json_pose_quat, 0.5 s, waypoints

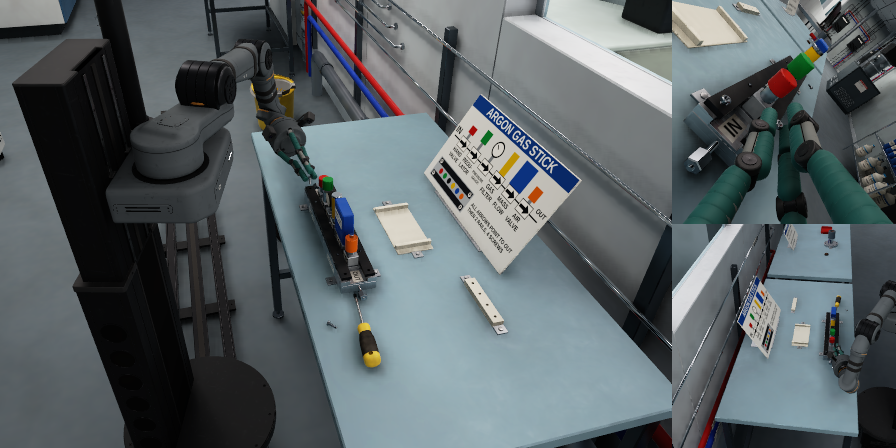R 322 276 82, 42 -89 -17, 6 -16 99, 13. Base. Camera 406 -991 846, -1 81 -59, 100 1 0
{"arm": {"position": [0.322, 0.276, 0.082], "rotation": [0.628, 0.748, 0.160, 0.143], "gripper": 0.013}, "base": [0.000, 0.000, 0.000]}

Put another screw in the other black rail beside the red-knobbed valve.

{"arm": {"position": [0.323, 0.275, 0.074], "rotation": [0.630, 0.746, 0.166, 0.136], "gripper": 0.010}}
